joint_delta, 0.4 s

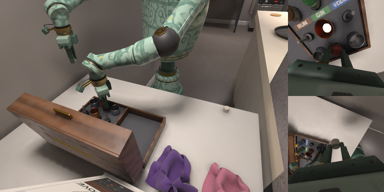R joints 95 -12 -115 34 -96 93 -144, 568 17 232, 1 -1 -100, -36 -93 1, 27. L joints 68 33 -90 75 98 -85 68, 504 219 69, 0 -1 -100, 0 -100 1, 30. Torso joints 457. Base. Camera 577 824 584, -32 -70 -64, -89 46 -5

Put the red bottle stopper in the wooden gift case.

R500500500500500500500495 L491494498491487511496498 B500500500
